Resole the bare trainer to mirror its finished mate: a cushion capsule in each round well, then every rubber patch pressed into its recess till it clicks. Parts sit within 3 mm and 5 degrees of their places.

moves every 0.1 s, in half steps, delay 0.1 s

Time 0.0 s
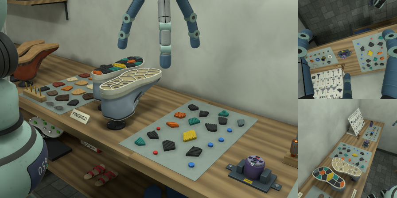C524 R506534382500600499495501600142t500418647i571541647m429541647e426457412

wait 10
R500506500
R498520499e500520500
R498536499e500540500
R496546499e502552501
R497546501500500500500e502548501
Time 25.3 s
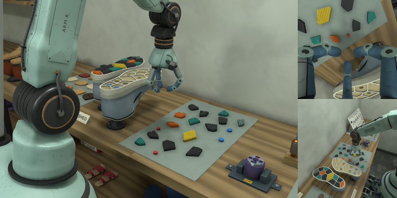C524 R518598477499600500404499528027t500478632i519511633m481511633e466487430

R598546470
R598550470
R597554471
R594558472
R588562473
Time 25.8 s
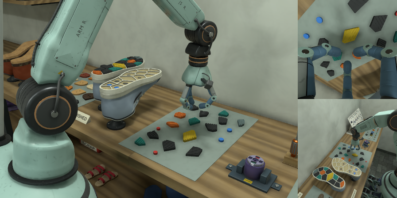C524 R542609470499600500404499528027t500478632i519511633m481511633e481495436

R583570474
R568570481
R547566488
R524554492
R509538497
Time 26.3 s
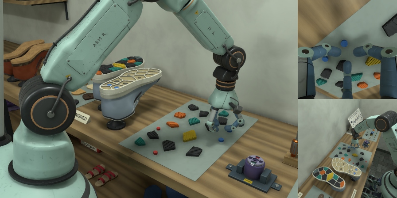C524 R562628463499600500404499528027t500478632i519511633m481511633e501510439

R503522499
hold
hold
hold
R500510500
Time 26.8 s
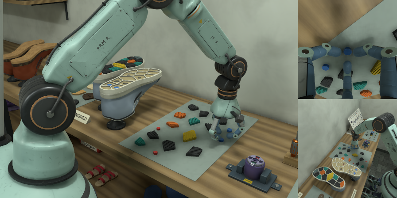C524 R563632463500600500404500528027t500478632i519511633m481511633e502512440

R499518502
R499516502
R500508500
hold
R500502500
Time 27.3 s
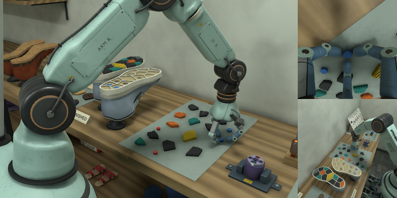C524 R563635463500600500404500528027t500478632i519511633m481511633e503513440

Rt500506500i496498500m504497500
hold
Rt500505500i496498500m504497500
Rt500504500i496497500m505498500
Rt500503500i496497500m505498500
Rt500504500i496497500m505498500
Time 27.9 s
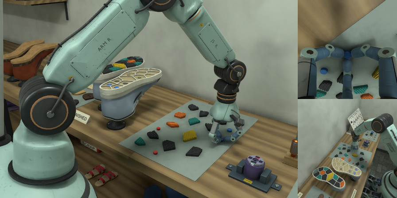C524 R563635463500600500404500528016t500484633i514508633m486508633e503513440

Rt500500499i499500499m501499499
Rt500501498i497498497m503498497
R500500500t500502497i495497496m504497496
R498488499t500503498
R497474501t500504498m504497497
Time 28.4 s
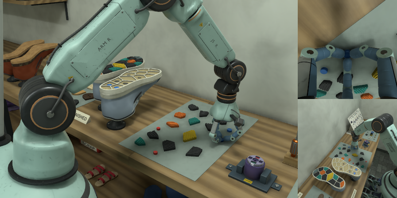C524 R563635463500600500404500528012t500485632i512507632m489507632e503512440

R487450505t500505498i494497497m505497497
R475430512t500505497i494496496m506497496
R456418519
R442418526
R428424531
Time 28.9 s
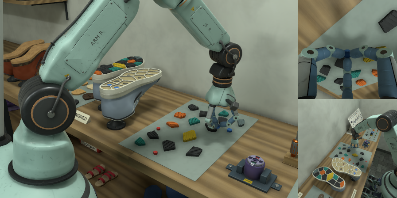C524 R555618466500600500404500528012t500485632i512507633m489507632e490501438

R422434534
R415442537
R412448537
R408454539
R405458540
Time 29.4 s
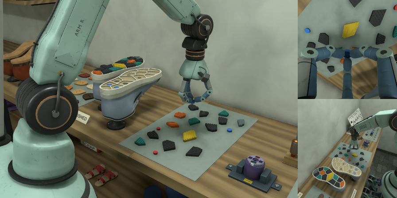C524 R535602475501600500404501528012t500485632i512507633m489507632e475491434

R405464540
R404468542
R402472542
R402476542
R400480544
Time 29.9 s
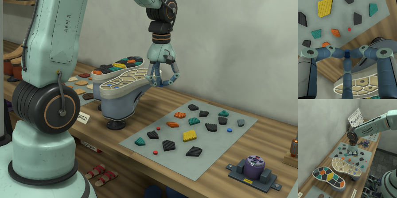C524 R509593486501600500404501528012t500485632i512507633m489507632e461485429

R400484544i494495495m506496496
R400490544
R402496545
R417504538
R437512530
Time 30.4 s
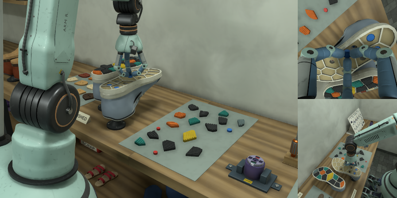C524 R480589499501600500404501528012t500485632i513507633m489506632e455484427

R460516519
R481516511
R492510504
R497504501
hold
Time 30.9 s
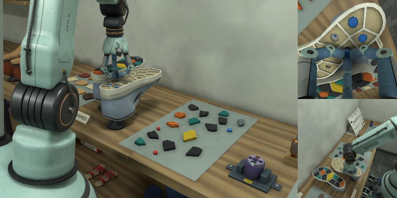C524 R472592503500600500404500528012t500485632i513507633m489506632e455485430

hold
R500508500
R499514502
R499514502i494495495m505496497
R500512500
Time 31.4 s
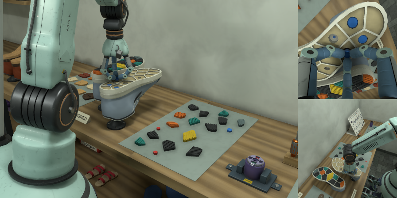C524 R472594503500600500404500528012t500485632i513507633m489506632e456485430

R500508500
R500504500
hold
R500502500
hold
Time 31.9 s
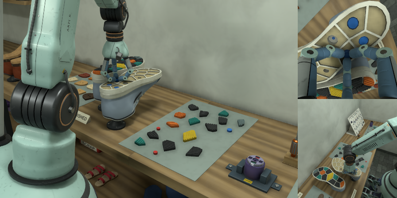C524 R472595503500600500404500528012t500485632i513506632m488506633e456485431

hold
Rt500504497i495497497m504497496
Rt500501499i498499499m502499499
Rt500499500i501501500m499501500
Rt500496500i503502500m497502500
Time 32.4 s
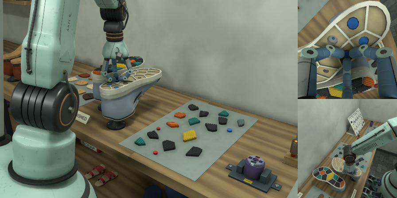C524 R472596503500600500404500528012t500485632i513506632m488506633e456485432

Rt500496500i504502500m496502500
hold
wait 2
Rm499501501
R500494500
R500486500t500497500i502502500m494504500
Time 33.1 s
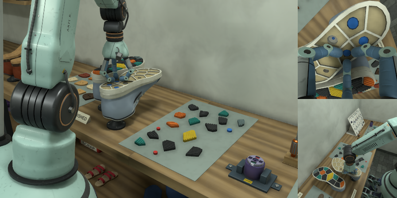C524 R472596503500600500404500528020t500481632i517508632m485508633e456485432

R506478499m496503499
R516476498i502503500
R540476491
R569478484
R594488479m501500500
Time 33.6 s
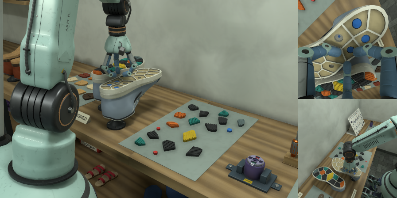C524 R476590502500600500404500528027t500478632i519510632m481511632e456484429

R605502477
R608512476
R609520475
R608526476
R608530476
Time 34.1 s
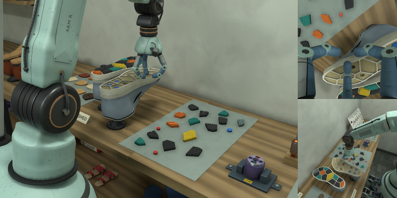C524 R507591495499600500404499528027t500478632i519511632m481511632e464487433

R605534477
R605536477
R605540477
R605544477
R602548477
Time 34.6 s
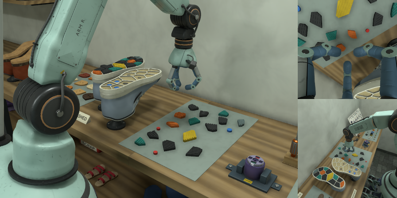C524 R532600489499600500404499528027t500478632i519511632m481511632e476494439

R601550479
R598554480
R596560480
R591568480
R582570483
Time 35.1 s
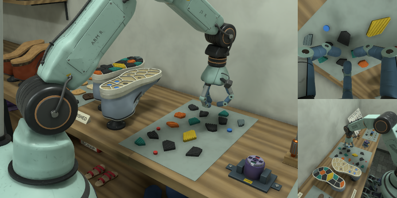C524 R560614482499600500404499528027t500478632i519511632m481511632e495508444

R558568489
R538562494
R519546496
R507530500
R500514500
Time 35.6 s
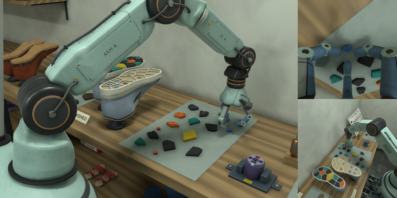C524 R574631479499600500404500528027t500478632i519511632m481511632e508523447

hold
hold
hold
R499510502
R499516502
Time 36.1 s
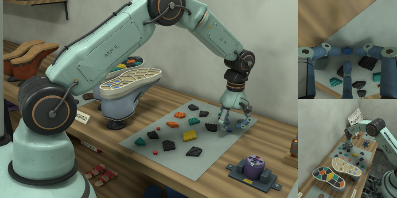C524 R574632479500600500404500528027t500478632i519511632m481511632e508523447

R500516500
R500508500t500505500i496498500m504497500
R500504500
hold
Rt500503500i496498500m504498500
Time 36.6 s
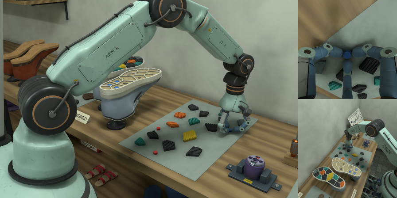C524 R574635479500600500404500528020t500482632i516509632m484509632e509524447

Rt500503500i496498500m504498500
Rt500503500i496498500m504498500
Rt500504500i496498500m504498500
Rt500499500i500499500m501500500
Rt500501499i497498498m503498498
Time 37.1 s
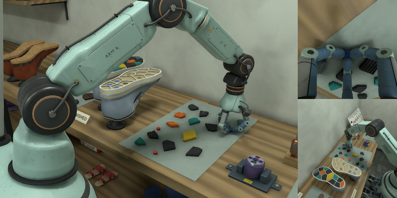C524 R574635479500600500404500528012t500485633i512507633m488507633e509524447

Rt500502497i496497496m505497496
R500498500t500503498
R500488500500498500500t500504498i495497497
R494472501500496500500t500505497i494497496m505497496
R481450504500494500500m506496496
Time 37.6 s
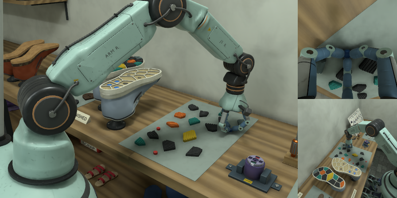C524 R574634479500600500404500527012t500485632i512507632m489507632e508524447

R461432508500492500500
R437424511500490500500
R418424514500488500500
R408432518500488500500
R401436518499488502500
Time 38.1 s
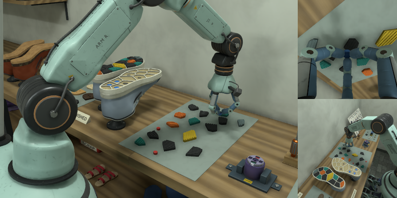C524 R558615482501600500402501518012t500485632i512507632m489507632e491505444

R399444517499490502500
R398448518501490503500
R394452520501488503500
R394456520499488502500
R392460521499490502500
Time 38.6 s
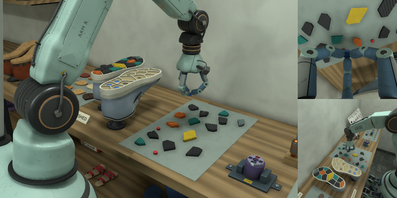C524 R534601487501600501400501509012t500485632i512507632m489507632e476493439

R390462520499490502500
R390466520501488503500
R390472520501488503500
R390478520499490502500
R393484519499492502500
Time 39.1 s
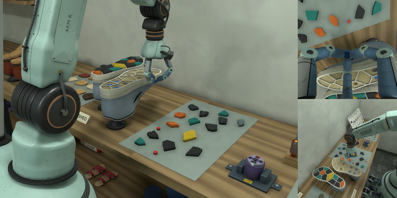C524 R503591492501600500400501498012t500485632i512507632m489507632e460485430

R407494519501494503500
R427504516501496503500
R454514510
R477516506
R492512502
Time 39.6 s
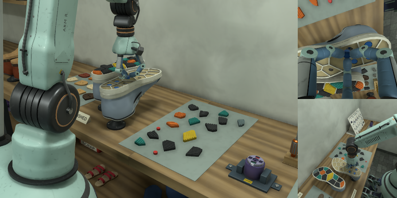C524 R481591497501600500400501493012t500485632i512507632m489507632e455484426

Ri494496495m506495495
hold
hold
R499508502
R499514502
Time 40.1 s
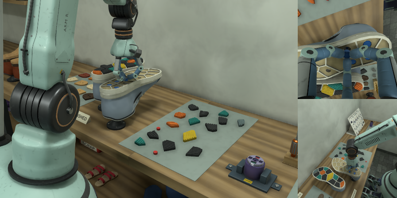C524 R480592497500600500400500494012t500485632i512507632m488506632e456484427

R497514501
R500512500
R500508500
R500504500
R500502500
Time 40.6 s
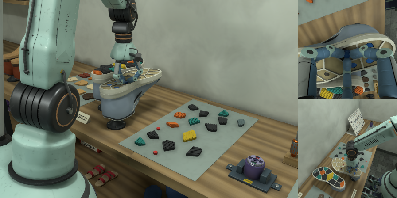C524 R480595497500600500400500494012t500485632i512507632m488506632e456484428

hold
hold
Rt500504497i496497497m505496496
Rt500501499i498499499m502499499
Rt500499500i501501500m499501500
Rt500497500i503502500m497502500
